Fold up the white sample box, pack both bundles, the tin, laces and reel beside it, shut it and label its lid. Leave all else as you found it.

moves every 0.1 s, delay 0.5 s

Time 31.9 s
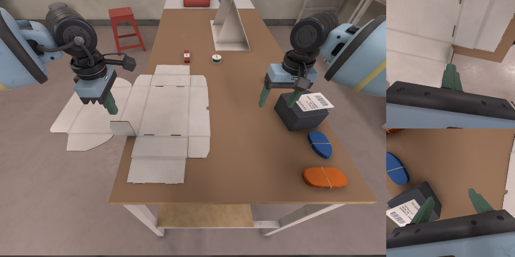C551 R565597349500600500400500501080e610546286 L444591337500600500498500400000e388535284 E500552

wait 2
L500508500500500500540
L499515500500500500540
L499519500500500500540
L499520500
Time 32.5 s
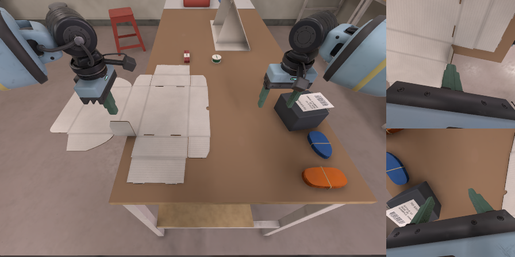C551 R565597349500600500400500500080e610546286 L444591337500600500498500400000e388535284 E500552

L500525500
L500531500
L500534500
L500531500
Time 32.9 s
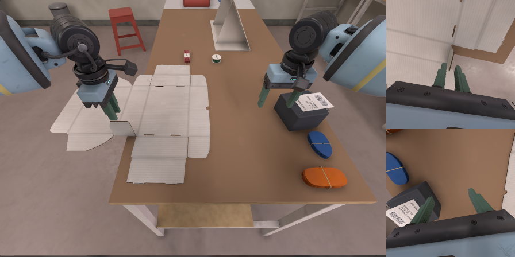C551 R565597349500600500400500500080e610546286 L444596337500600500498500400034e388538284 E500552

L500519500
hold
hold
hold
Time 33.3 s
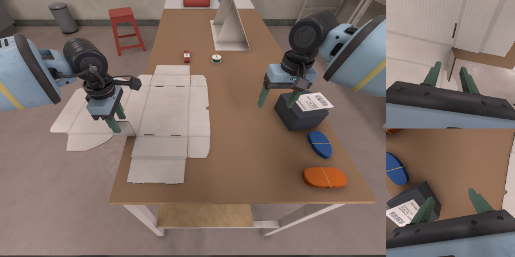C551 R565597349500600500400500500080e610546286 L444610337500600500498500400045e388544284 E500552

L500500500500500500460
L500500500500500500460
L500500500500500500460
hold
hold
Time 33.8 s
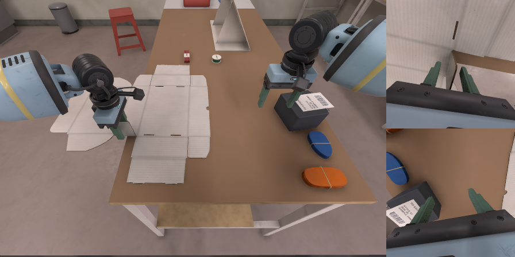C551 R565597349500600500400500500080e610546286 L443613337500600500498500400045e389546285 E500552

hold
L500499500
L500497500
L499497500500505500500
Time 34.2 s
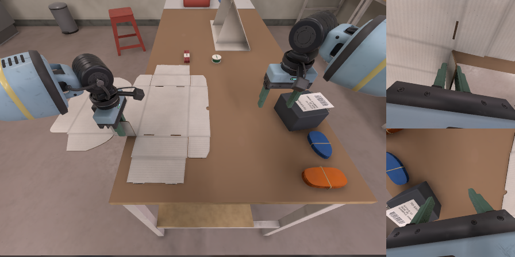C551 R565597349500600500400500500080e610546286 L444613337500600500498500400005e389546285 E500552

L497498501500512500500
L496499502500517500500e498495499
L496500503500519500500
L498499504500519501500
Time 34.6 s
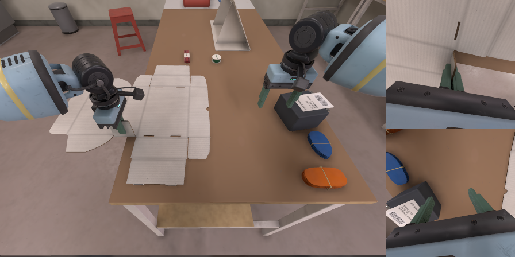C551 R565597349500600500400500500080e610546286 L443613337500600500497500400002e389546284 E500552

L499499506500519501500
L501500507501519500500
L502500508500519500500
L504500509500518500500
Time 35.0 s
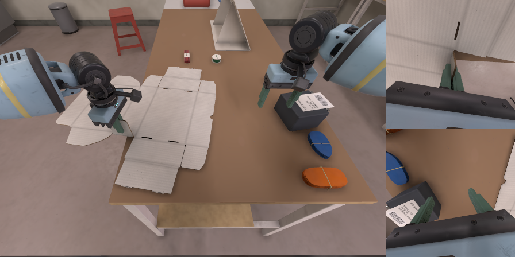C551 R565596349500600500400500500080e610546286 L442612338500600500475500403002e388544284 E500552

L506500510500518500500
L508500510500519500500
L509500510500519500500
L511500511501519500500
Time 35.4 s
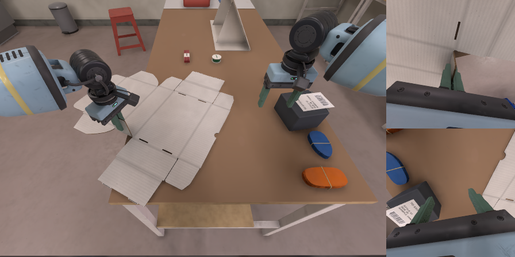C551 R565596349500600500400500500080e610546286 L442612340500600500448500415002e390545286 E500552

L513500512501519500500
L515500512500519501500
L517500511500519501500
L519499511501519500500
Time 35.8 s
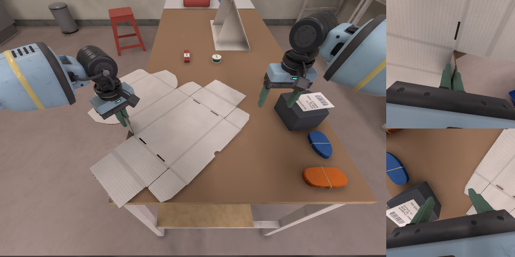C551 R565596349500600500400500500080e610546286 L446612345500600500424500435002e395545288 E500552

L521499511501518500500
L523500511500518500500
L525500511500519500500
L525500509501518500500
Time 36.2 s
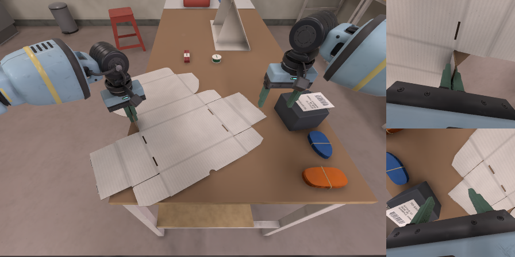C551 R565596349500600500400500500080e610546286 L452612350500600500410500457002e402546292 E500552

L522502507501515500500
R500500500 L516502505501510500500
hold
L502500501500501500500
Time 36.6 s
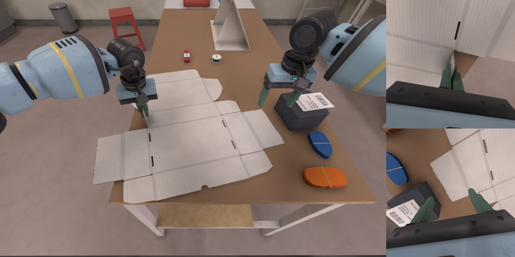C551 R565596349500600500400500500080e610546286 L462612355500600500401500484002e413546296 E500552

hold
L500500500
R500500500500500500460 L499498500500500500540
R500500500500500500460 L499495500500500500540
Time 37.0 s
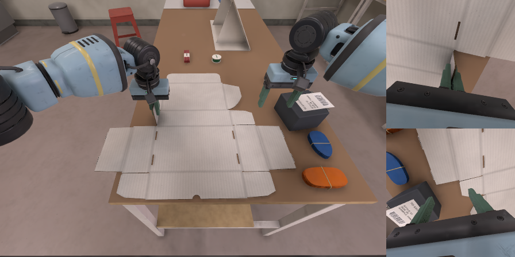C551 R565596349500600500400500500080e609546286 L468613357500600500400500500002e419547298 E500552

R500500500500500500460 L500485500500500500538
R500500500500500500460 L500471500
R500500500500500500460 L501461499500501501500
R500500500500500500471 L502459498500502501500e500475500
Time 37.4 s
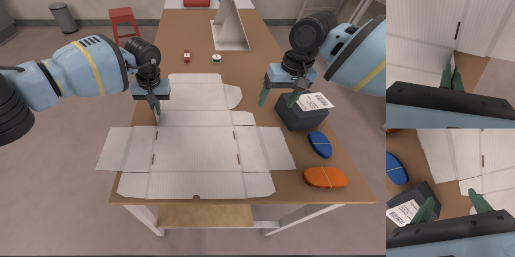C551 R565596349500600500400500500073e610546286 L468613357500600500400500500012e420547298 E500552

R500503502 L513468490500509500500
R499510505 L532483477500521500500
R498519508 L543500469500529500500
R498526512 L543510469500533500500
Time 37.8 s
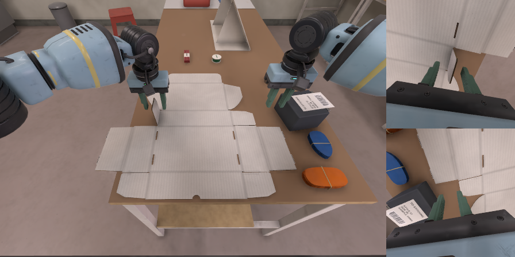C551 R565596349500600500400500500015e610546286 L468602357500600500400500501050e419542298 E500552

R497533512 L536522473499533500500
R496540511 L529535479499533500500
R497534507e490511504 L520543486500526500500
R498517503e496504501 L510543493500514500500
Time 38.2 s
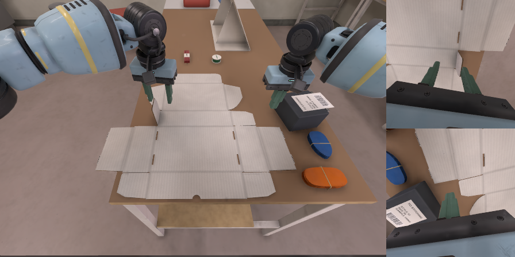C551 R564601351500600500400500500000e608548287 L480594349500600501404500528050e421537299 E500552

L503531498500505500500
L500515500
hold
L500500500
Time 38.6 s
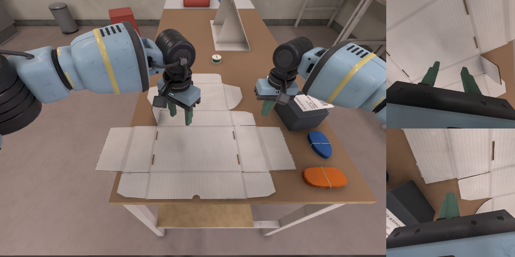C551 R563617355500600500400500500000e602554289 L493609339500600500428500570050e427544300 E500552

hold
R499503499 L500504500
R497507498500501500500 L500511500
R496511498 L500516500
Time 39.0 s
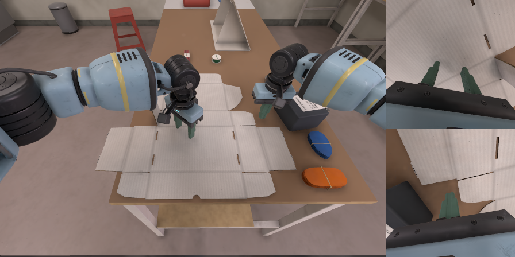C551 R563617355500600500400500500000e602555289 L494616339500600500430500571050e429548300 E500552

R498512499 L500516501
R500509500 L500511501
hold
hold
hold
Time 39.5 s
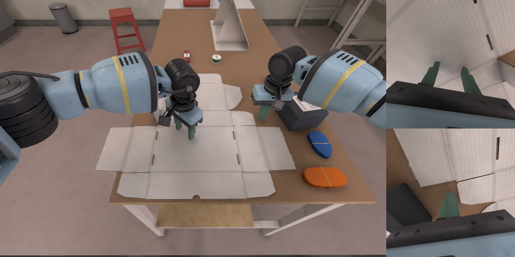C551 R562619355500600500400500501000e602556289 L494620339500600500429500571050e429550300 E500552

hold
hold
hold
hold
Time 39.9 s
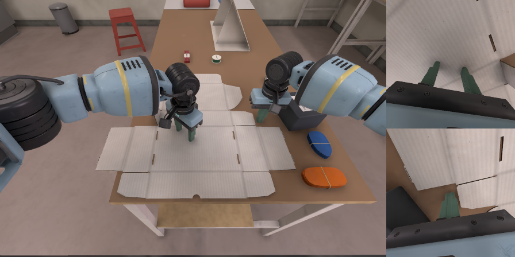C551 R562621355500600500400500501000e601557289 L494620339500600500429500571050e430551300 E500552

R500502502
R500504502
R500504501
L500508500
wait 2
R498502503
R496500505
R493499505
R493499503
R495497501
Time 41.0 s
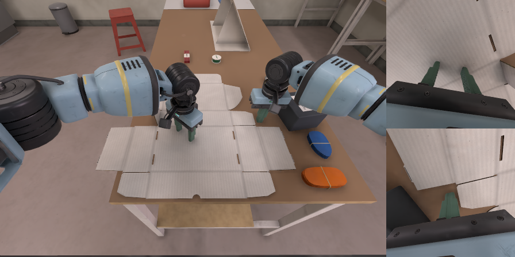C551 R562622355500600500400500501000e601557290 L494621339500600500429500571050e430551300 E500552

R497493501
R495487501
R493483501
R489479500
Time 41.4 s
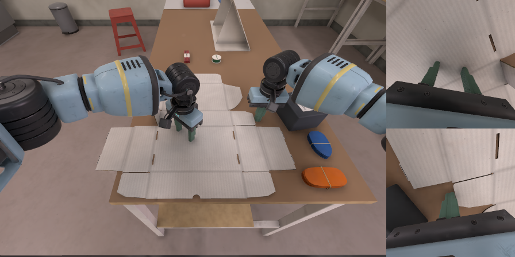C551 R560621356500600500400500501000e599557291 L494620339500600500429500571050e430551300 E500552

R484478500
R476477500
R469478500e485488508
R463484501500499505500e484492508
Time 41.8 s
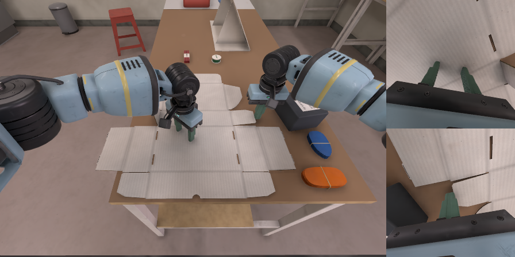C551 R559616356501600500400501501000e599555291 L493620339500600500429500571050e429551300 E500552

R461493501499499509500e486500505
R461504501499499511500e487509503 L500508500500501500500
R461512501500500512500e489512502
R465522501500500512500
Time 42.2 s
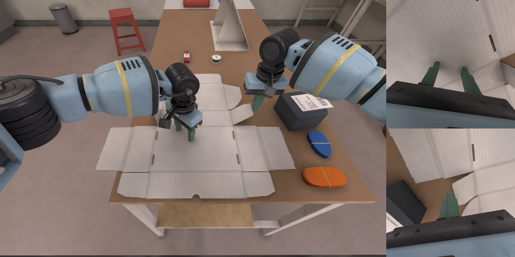C551 R551605357501600501400501502000e595550294 L493621339500600500429500571050e429551300 E500552

R468522502500500512500
R476524501500500511500
R484526501500500509500
R491525501500500507500
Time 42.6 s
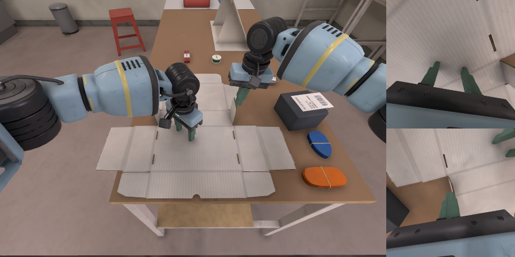C551 R535603357486599500401486501000e590551296 L494620339500600500430500571050e430551300 E500552

R495522501501500505500
R498513501501500503500
R500505501
hold
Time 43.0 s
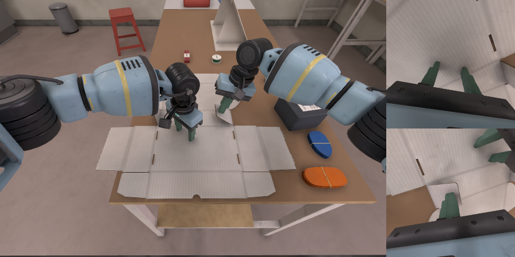C551 R524615357469595500405469501000e586559295 L494620339500600500430500571050e429551300 E500552

hold
R500485500499500499500
R500467497499499497500e505480503
R501459486501496496500
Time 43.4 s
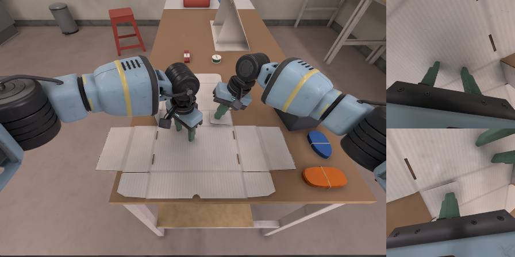C551 R523618357466594501406466501000e586563294 L494620339500600500430500571050e429551300 E500552

R503467472502492495500
R506482456503488494500
R508495444504483492500
R505503437504478492500e527498488
R498504436504474492500e517497492
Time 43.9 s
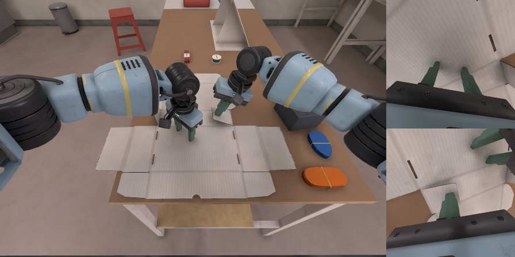C551 R523609355468595500405468500000e589557294 L494620339500600500430500571050e430551300 E500552

R487506441504469493500e502499499
R477508447503465494500e487501506
R471509452503464494500
R469509455502464494500
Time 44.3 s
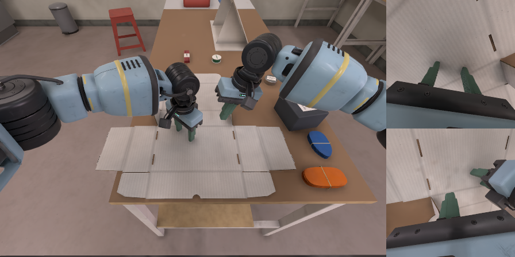C551 R525602335478597500405478478000e601555290 L494620339500600500430500571050e429551300 E500552

R469510456502464494500
R469510457503464495500
R470512459503466496500
R473516464502469496500e460503508
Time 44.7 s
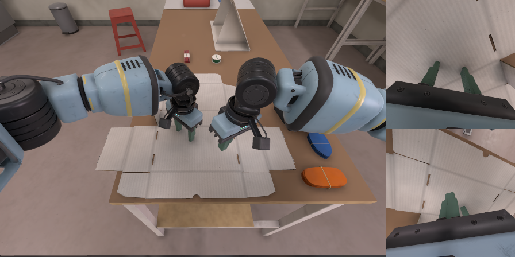C551 R518605310487599499424489436000e598555291 L494621339500600500430500571050e429551300 E500552

R479522475501476497500
R486526486500485499500
R493519494500493500500
R498508499
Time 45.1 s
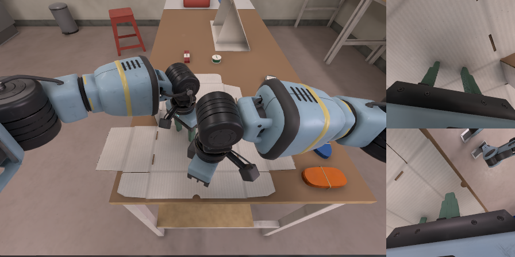C551 R505609291496600499468498405000e581557297 L494621339500600500430500571050e430551300 E500552

hold
hold
R500503502 L500510500
R500505504 L500512500
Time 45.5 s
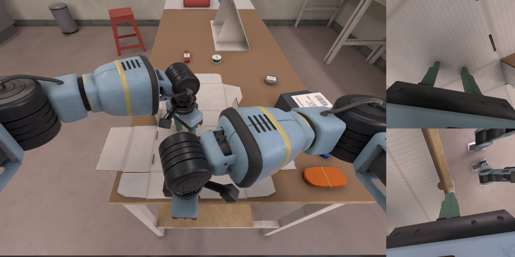C551 R497618281500600500498500400000e572561297 L494620339500600500430500571050e430551300 E500552

R500507504
R501507504
R501504506
R500501507
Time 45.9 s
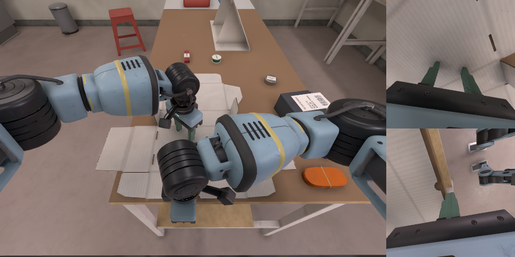C551 R496619281500600500499500400000e572561297 L494620339500600500430500571050e430551300 E500552

R500502509
R500502508500499500500
R500502507
hold
